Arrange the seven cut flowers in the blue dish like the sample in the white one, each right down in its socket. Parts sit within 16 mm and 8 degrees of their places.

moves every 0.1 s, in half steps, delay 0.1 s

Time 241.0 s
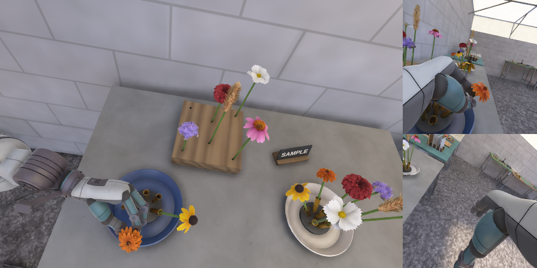C558 R462570181500600500595500469119t521486652i530630654m506630655e380556096 L477650271550559437414535464001t521453654i530432655m506431655e319658320

Lt500498500i500501500m500501500
L499498502t500501500i500499500m500499500
L494494507
L490490512t500501500i500499500m500499500
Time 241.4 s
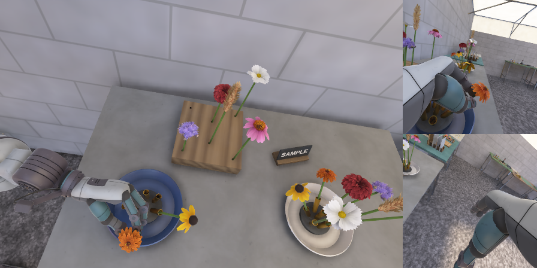C558 R462571181500600500595500469119t521486652i530630654m506630655e380556096 L477650271550559437414535464004t521455654i530431655m505430655e319658320

L486484521i500499500m500499500
L484478533498500499500t500503500i500497500m500497500
L492482558494498498500t500506500i500493500m500493500
L502490580492496500500t500508500i500491500m500491500
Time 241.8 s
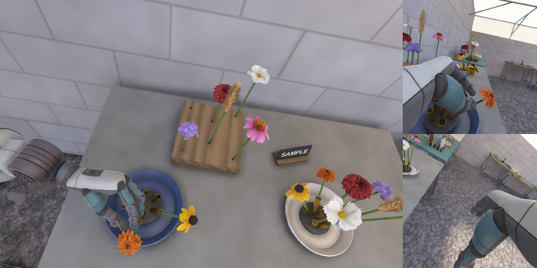C558 R462570181500600500595500469119t521486652i530630654m506630655e380556096 L474646276551559437414535464007t521456654i530429655m505428655e317656324

L513498599487492501500t500510500i500489500m500489500
L519502606485490502500t500510499i500489499m500489499
L523508609483490501500m500493500
L527506608482490499500i500496500
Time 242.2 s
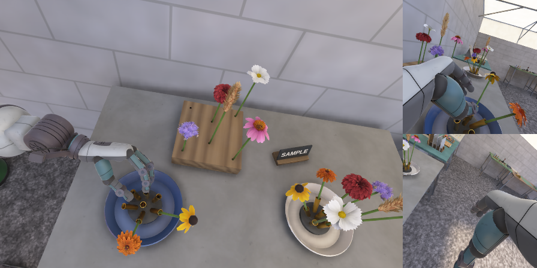C558 R462570181500600500595500469119t521486652i530630654m506630655e380556096 L477646297554553434416531456032t521468654i530416654m505415654e315649335

L530508606481488501500
L534506606481486501500
L537508602479486500500
L541508601479486500500
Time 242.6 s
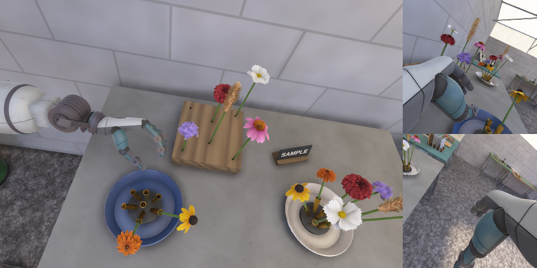C558 R462570181500600500595500469119t521486652i530630654m506630655e380556096 L484647320559543432420523445036t521470653i530414655m505413655e317640347

L546504599478484498500
L551502596478484498500
L556502593480484498500
L562498589480484498500
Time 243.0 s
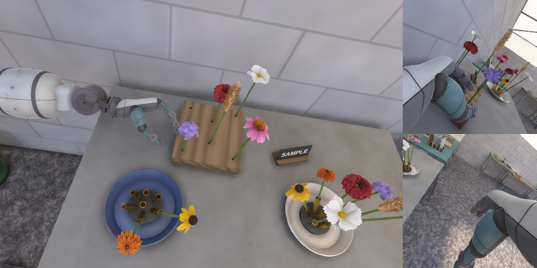C558 R462570181500600500595500469119t521486652i530630654m506630655e380556096 L497647343567530432427513433036t521470653i530414655m505413655e328633353

L565498585482486499500
L568498582482486499500
L568498576484488499500
L565498571486488498500
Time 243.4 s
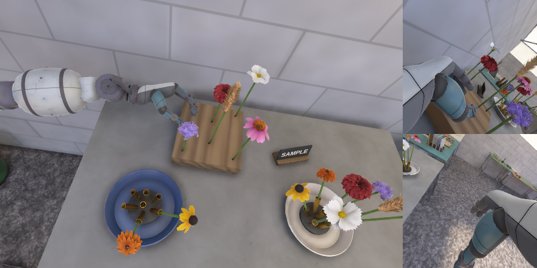C558 R462570181500600500595500469119t521486652i530630654m506630655e380556096 L511645361573520435433504426036t521470653i530414655m505413655e344637345

L556496560488490499500
L545498544489492501500
L532498528494492500500
L520500516496494501500
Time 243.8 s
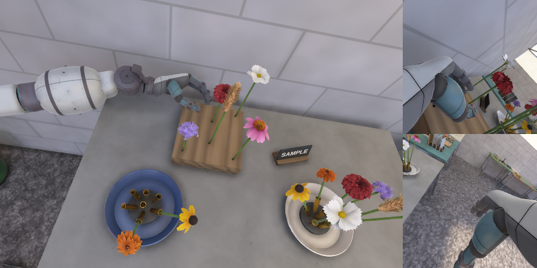C558 R462571181500600500595500469119t521486652i530630654m506630655e380556096 L520644371577514437437498422036t521470653i530414655m505413655e356636341

L508502507
hold
L500502500
hold
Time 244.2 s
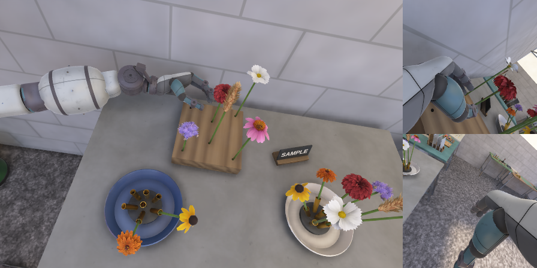C558 R462570181500600500595500469119t521486652i530630654m506630655e380556096 L522644373578514439439497421036t521470653i530414655m505413655e359635341

L502500499t500498500i500502500m500502500e499498504
L510502493t500494500i500506500m500505500e506498502
L518502487m500505500e516498494
L529504479i500506500m500506500e525498486
L534504475t500497500i500506500m500506500e530496482
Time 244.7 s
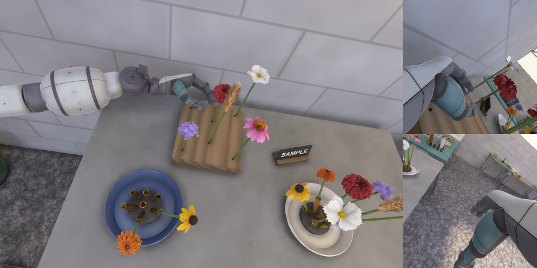C558 R462570181500600500595500469119t521486652i530630654m506630655e380556096 L525645371578514439439497421026t521465653i530419655m505418655e362634340

L532506476t500497500i500506500m500506500e528498483
L526504481t500496500i500506500m500506500e523498486
L517506486t500496500i500506500m500506500
L510502493500498500500t500496500i500506500m500506500
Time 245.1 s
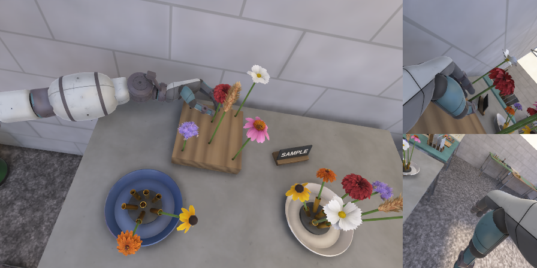C558 R462571181500600500595500469119t521486652i530630654m506630655e380556096 L531646366578514439439497421015t521461653i530426655m505425655e367634336

Lt500496500i500506500m500506500
Lt500496500i500507499m500506499
Lt500496500m500506499
Lt501500500i500502500m500501500
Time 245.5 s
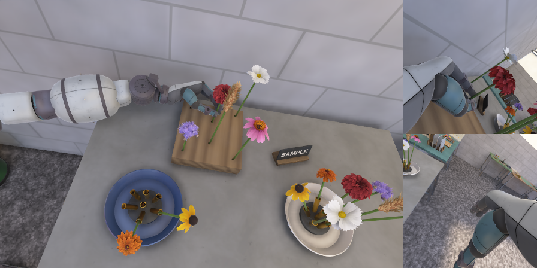C558 R462570181500600500595500469119t521486652i530630654m506630655e380556096 L532646366578514439439497421005t521457653i530433655m505432655e368634336

Lt500496498i499502499
Lt501493498i499503499m501501499
L500498500
L500490500i500504499m500503499
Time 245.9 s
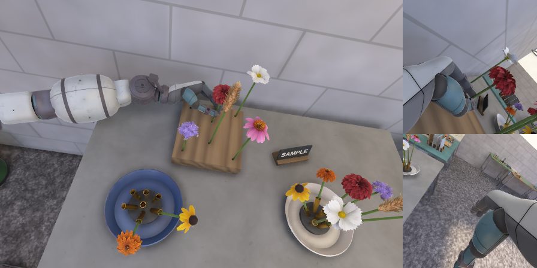C558 R462570181500600500595500469119t521486652i530630654m506630655e380556096 L532646366578514439439497421003t521457653i530434655m506433655e368634336

L502478501t500495499
L502460501
L502444501
L500432500
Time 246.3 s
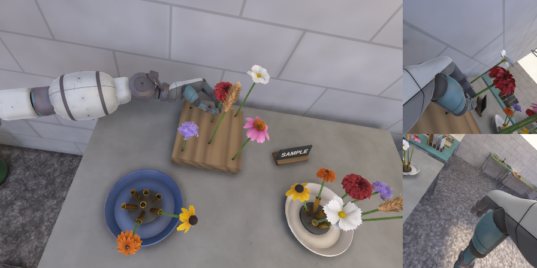C558 R462571181500600500595500469119t521486652i530630654m506630655e380556096 L532642366579514440439497421002t521456653i530435655m505433655e366632339

L493430502500502500500
L467432505502508501500e458458561
L438438505502514501500e435468560
L416444495500518500500e419484550
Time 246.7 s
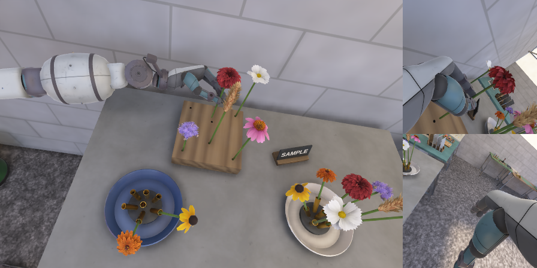C558 R462571181500600500595500469119t521486652i530630654m506630655e380556096 L530628366577514438438497422002t521456653i530435655m505434655e361623351

L406454481500520500500e415498536
L407462463502524501500e419506522
L411468447504524501500e426512512
L420480431504524501500e434516504
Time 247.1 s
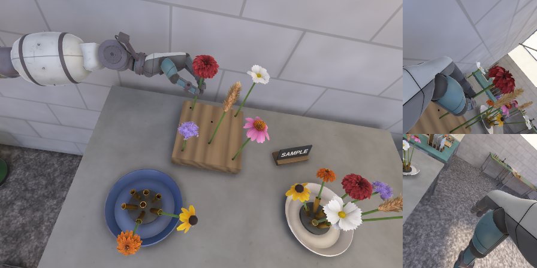C558 R462570182500600500595500469119t521486652i530630654m506630655e380556096 L511618361568516429428498431002t521456653i530435655m505434655e343620361

L430490419504524499500e444518498
L438496411504524499500
L446500405504522499500
L456506400504520499500
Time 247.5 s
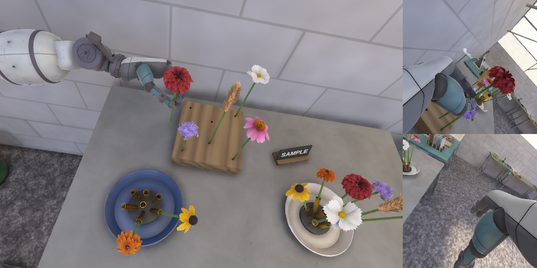C558 R462570181500600500595500469119t521486652i530630654m506630655e380556096 L494615342554519418417499444002t521456653i530435655m505434655e328623362

L463510398504518499500
L467514397504518501500e484504497
L472516394504516501500e491500502
L479518394504516499500
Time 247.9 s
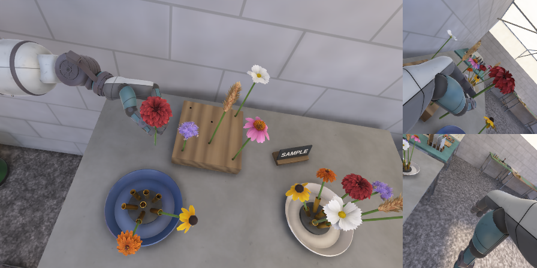C558 R462571181500600500595500469119t521486652i530630654m506630655e380556096 L486617322545522414411501454002t521456653i530435655m505434655e325624362

L481524394504514499500e506500500
L486518398504514499500e512494501
L487522402504512501500e516496501
L490522418504510501500
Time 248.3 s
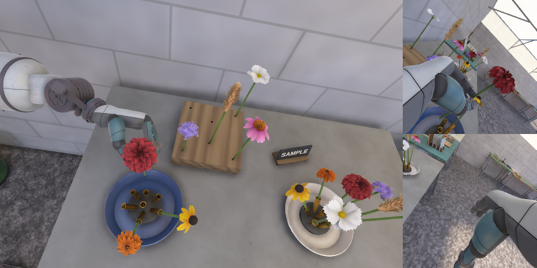C558 R462570181500600500595500469119t521486652i530630654m506630655e380555096 L481621300536525410407502463002t521456653i530435655m505434655e326623362

L494518436504510501500
L500508458
L499508475500504500500
L498504487500504500500
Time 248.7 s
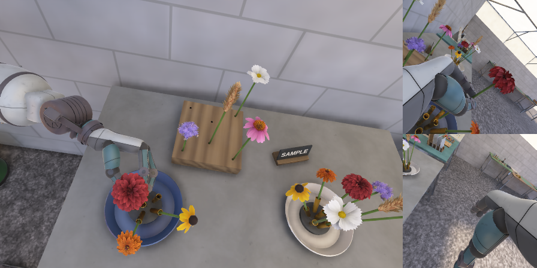C558 R462570181500600500595500469119t521486652i530630654m506630655e380556096 L480625285531527409405503469002t521456653i530435655m505434655e330623362

hold
hold
hold
L501512502501500498500
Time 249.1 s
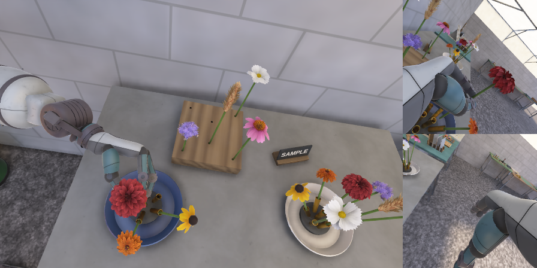C558 R462570181500600500595500469119t521486652i530630654m506630655e380556096 L479626284529527408405503470002t521456653i530435655m505434655e330624361

L501524502502500494500
L501530504502500492500
L501526504
L501524502
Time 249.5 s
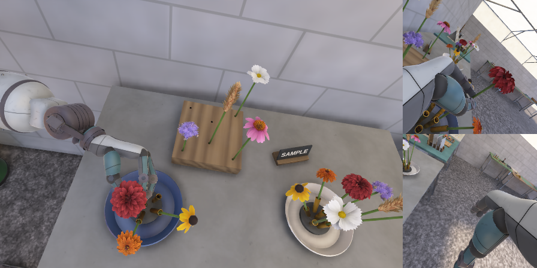C558 R462571181500600500595500469119t521486652i530630654m506630655e380556096 L480630284530527408405506471002t521456653i530435655m505434655e329628358

L502522501e499514487
L501526502e498516485
L500532506e495520480
L500536508e494524477
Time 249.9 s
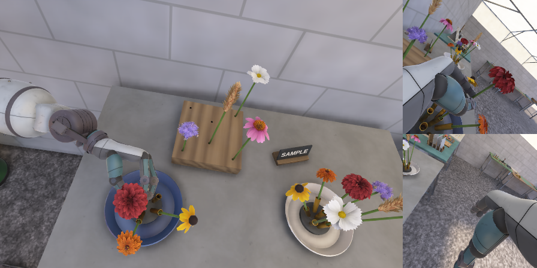C558 R462570181500600500595500469119t521486652i530630654m506630655e380556096 L480636285530527408405507471002t521456653i530435655m505434655e328633353

L500536508e494524477
L500528506e497518482
L501518504e499512487
Le500506494
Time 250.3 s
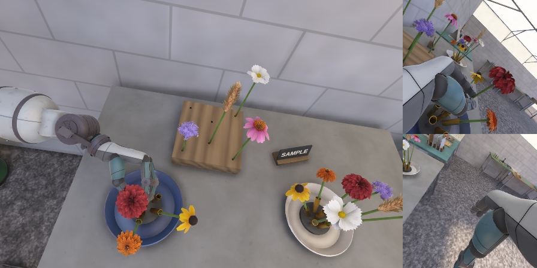C558 R462571181500600500595500469119t521486652i530630654m506630655e380556096 L480642286530527408405507471002t521456653i530435655m505434655e327637350

L500504500
hold
hold
Lt500497499i500502499m500501499
L499502504t499500500i500501500m500501500
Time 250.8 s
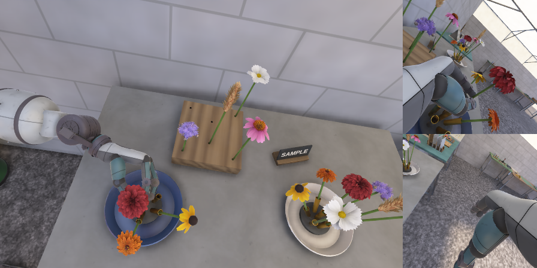C558 R462570181500600500595500469119t521486652i530630654m506630655e380556096 L480643287530527408405507471002t522456653i530435655m505434655e327638349

L497500510t500501500i500499500m500499500
L494496519t500501500i500499500m500499500e493496504
L491492533t500501500i500499500m500498500e488496505
L492490548t500501500i500498500e486498504
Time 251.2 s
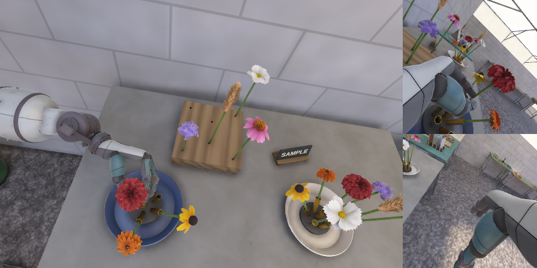C558 R462570181500600500595500469119t521486652i530630654m506630655e380556096 L479642291530527409405507471005t522458653i530433655m505432655e325637349

L500500573496500501500t500505500i500493500m500493500e493506496
L512506597493500502500t500508500i500487501m500490500e505510489
L518514609491498502500t500510500i500486500m500488500e515512485
L522520610489496503500t500511500i500488500m500488500e524508488
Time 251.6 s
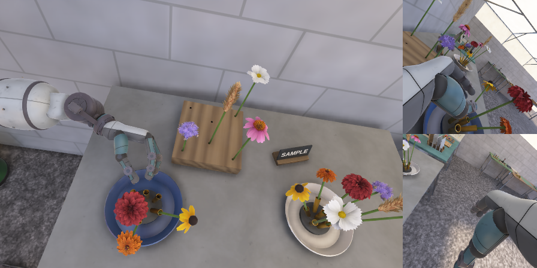C558 R462570181500600500595500469119t521486652i530630654m506630655e380556096 L480642306530524408405505470019t521464653i530424655m505424655e325638349

L527522610488496505500i500492499
L534518608488496505500t500503500
L543514604491496504500
L553510598493498504500t500498500
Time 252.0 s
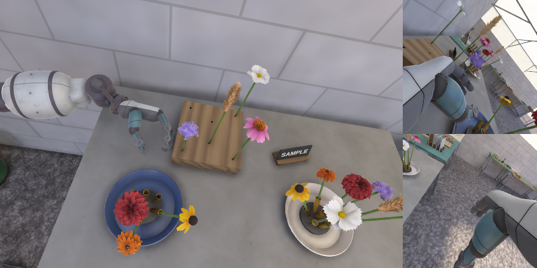C558 R462570181500600500595500469119t521486652i530630654m506630655e380556096 L488646333532516407405499467037t521472653i530414654m505414655e336639346

L564496583493502504500
L569488566495504503500e602452509
L557482539498504501500e581456509
L539484517499502502500e553470505
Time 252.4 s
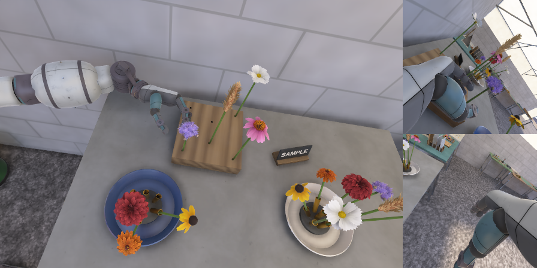C558 R462570181500600500595500469119t521486652i530630654m506630655e380556096 L500645346529512405405496470036t521470653i530414654m505414655e352633346

L520492504e525488501
L510490501e510496501
L504496499
L501500498500500500500
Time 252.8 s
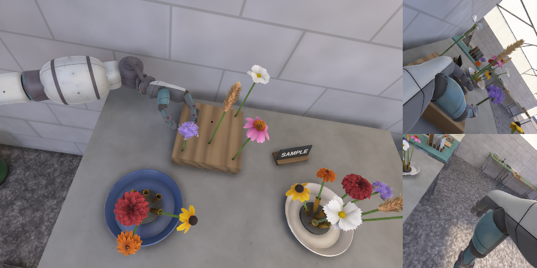C558 R462571181500600500595500469119t521486652i530630654m506630655e380556096 L504643348529512405405495470036t521470653i530414654m505414655e360629347

hold
hold
L503502488t500498500i500501500m501502500
L507502475t500494500i500504500m501506500
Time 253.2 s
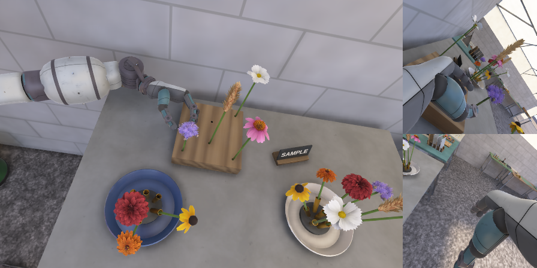C558 R462570181500600500595500469119t521486652i530630654m506630655e380556096 L504643347529512405404496471036t521470653i530414654m505414655e360629347

L511502463499500502500
L512502458t500495500i500504500m500506500
L512504460t500496500i500504500m500506500
L509504467t500496500i500504500m500506500
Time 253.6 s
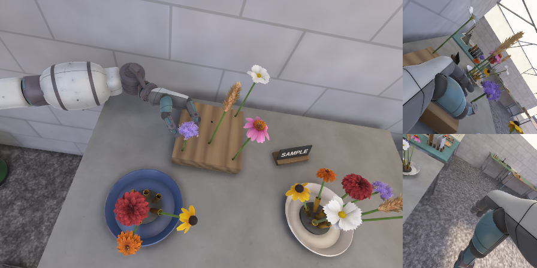C558 R462570181500600500595500469119t521486652i530630654m506630655e380556096 L506643339528512405405495471024t522464653i530418654m506421655e359631345

L506502479t500496500i500504500m500506500
L503502488t500495500i500504500m500506500
Lt500495500i500504500m500506500
Lt500495500i500505500m500506500
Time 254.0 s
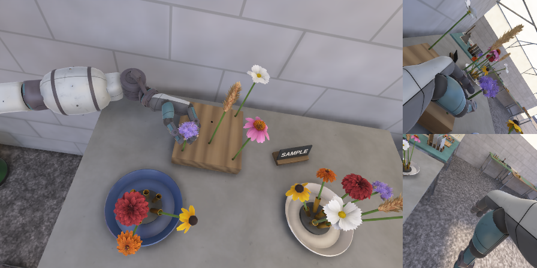C558 R462570181500600500595500469119t521486652i530630654m506630655e380556096 L507644335529512405405495471012t522459653i530424655m506429655e359632343

Lt500495500i500505500m500506500
L500500500t499498500i500505500m500501499
Lt499500500i500505500
Li500505500
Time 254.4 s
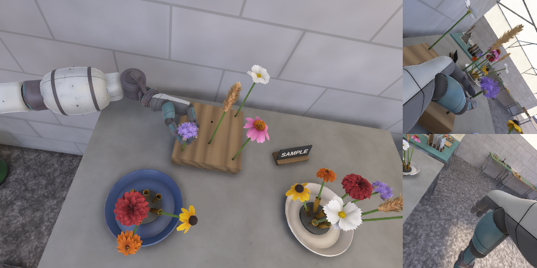C558 R462570181500600500595500469119t521486652i530630654m506630655e380556096 L507644335529512405405495471005t522456654i530429655m506432655e359632343

L500498500i500505500
L502490501t500495499i500501500
L502478501t501491497i500502498m500502499
L502458499
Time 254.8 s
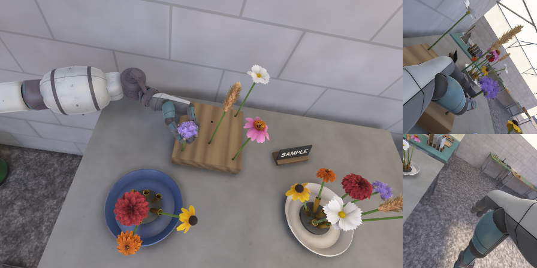C558 R462571181500600500595500469119t521486652i530630654m506630655e380556096 L508642335529512405405495471003t521456654i530433655m506432654e359632343

L502444499t501493498i500503498m500503499
L501438498i500504499e492478527
L492442491501504496500e489482524
L467458472503510488500m500503499
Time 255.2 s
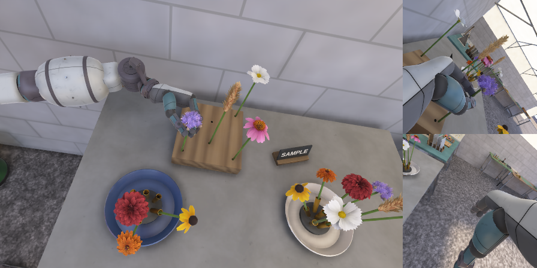C558 R462570181500600500595500469119t521486652i530630654m506630655e380556096 L508631335528512405404495471001t522454653i530432654m506432654e358629347

L440476449506518481500
L421486436509522476500
L414488431510524472500
L412490429511526470500e455538477
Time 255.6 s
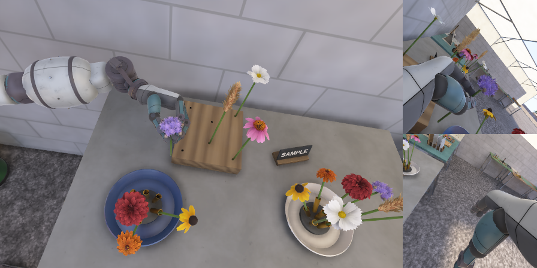C558 R462570181500600500595500469119t521486652i530630654m506630655e380556096 L494625324518515403402510483001t522454653i530433654m506432654e351633347

L412492429511528470500e459534478
L414492429511528470500e463532477
L415496428510526472500e464532475
L415498428511526470500e465528475
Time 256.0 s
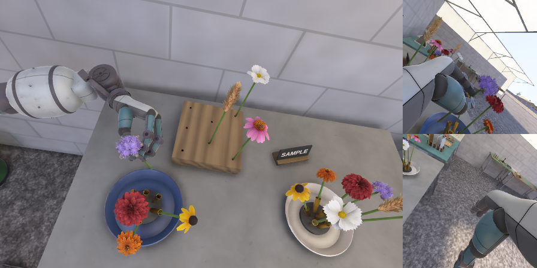C558 R462571181500600500595500469119t521486652i530630654m506630655e380556096 L475624309504521402405532503001t522454653i530433654m506433654e341640343

L413504427511528470500
L419514427510528472500
L426524431511526476500
L439528443510522480500
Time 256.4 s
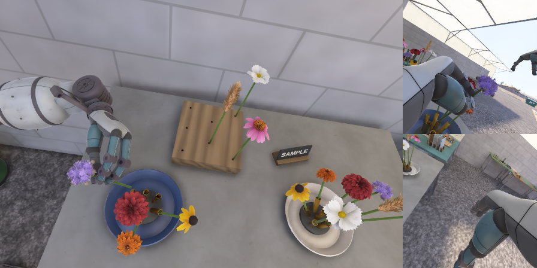C558 R462570181500600500595500469119t521486652i530630654m506630655e380556096 L457626293492530405416550522001t522454653i530433654m506433654e333646338

L453528455507518483500
L469522470503514488500
L483514480502510492500
L494508492
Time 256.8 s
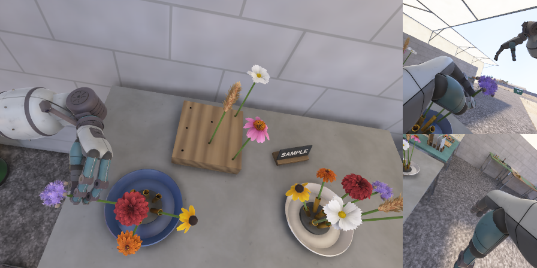C558 R462570181500600500595500469119t521486652i530630654m506630655e380556096 L448631285485535408425557534001t522454653i530433654m506433654e329649334

hold
hold
hold
L504508501502498501500
L508518500503498503500
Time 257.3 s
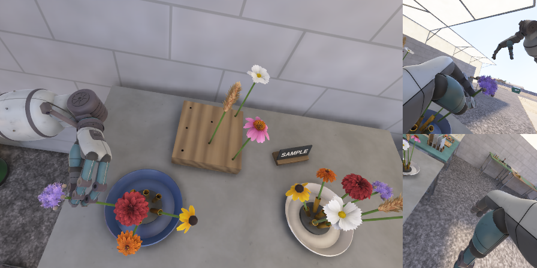C558 R462570181500600500595500469119t521486652i530630654m506630655e380556096 L448631284485536408426558535001t522454653i530433654m506433654e330650333

L510522501503498503500
L512520501504498501500e502496507
L512518501
L513516499
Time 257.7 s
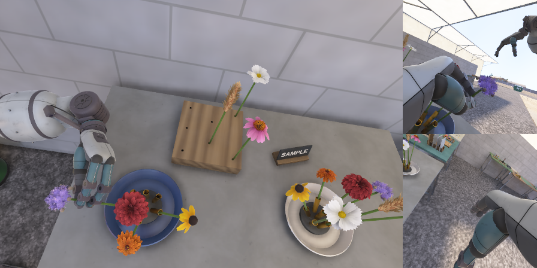C558 R462571181500600500595500469119t521486652i530630654m506630655e380556096 L450636285485538409425555535001t522454653i530433654m506433654e331649334

L515520500500498500500
L518526503
L519530506
L522528504
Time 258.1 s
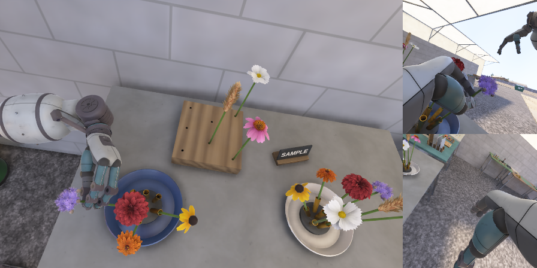C558 R462570181500600500595500469119t521486652i530630654m506630655e380556096 L453640285486538409424555534001t522454653i530433654m506433654e333650333

L518524503
L512516503
Lt499494499m500503499
hold
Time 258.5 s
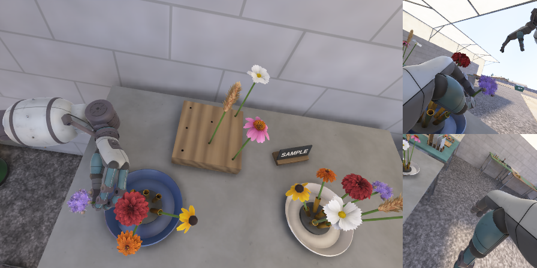C558 R462570181500600500595500469119t521486652i530630654m506630655e380556096 L457645286486538408424555534001t522454653i530433654m506433654e336650331

hold
hold
Lt500496499i500503499m500502499
L501500502t500499500i500501500m500501500
L503498511t500501500i500499500m500499500
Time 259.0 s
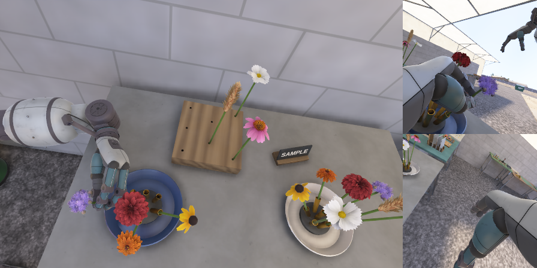C558 R462570181500600500595500469119t521486652i530630654m506630655e380556096 L456645286486538409424555535001t521454654i530433654m506433655e336650331

L505494520
L508488531t500501500i500499500m500499500
L514486544499498504500i500499500m500499500
L534488564495488511500t500503500i500497500m500496500
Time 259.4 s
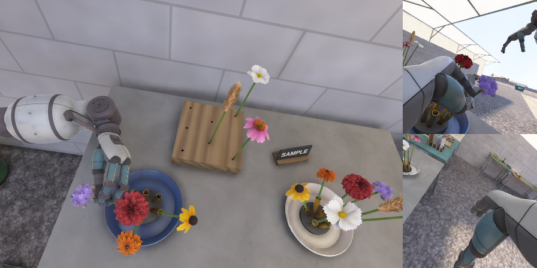C558 R462570181500600500595500469119t521486652i530630654m506630655e380556096 L458643291486538408424555534004t521456654i530431655m506431655e338648334

L554492578489478516500t500506500i500493500m500492500
L568498582486474519500t500508499i500490500m500490499e525482514
L573500579486472521500t500510499i500489500m500489500
L573504577487470523500t500510499i500489500m500489500
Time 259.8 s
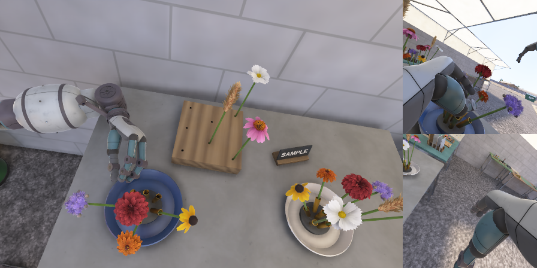C558 R462570181500600500595500469119t521486652i530630654m506630655e380556096 L468642305495531405415549521016t521461654i530425654m506424654e343645336

L574506575487468523500t500507500m500493500
L576504574487468523500
L578506575488468521500
L581506573486468521500
